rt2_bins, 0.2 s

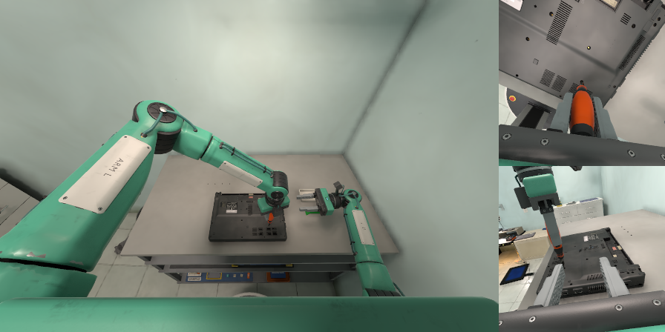R 525 -228 118, -1 99 -12, 100 1 0, 50. L 464 -91 122, 0 0 -100, 32 -95 0, 26. Base. Head 0 46. Camera 135 -2 759, 69 0 -72, 0 -100 0

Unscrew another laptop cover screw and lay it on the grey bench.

0 128 128 128 128 128 128 139 128 128 128 128 128 219 255 128 128 128 128 128
